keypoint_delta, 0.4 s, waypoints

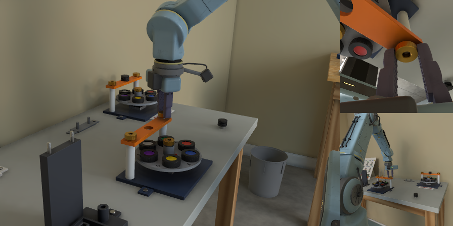R 5 255 760, 1 100 0, -45 0 89, 23. Base. Camera 367, 2 32 95, 100 -5 0

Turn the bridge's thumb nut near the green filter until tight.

R488500500464501509534500493 B500500500
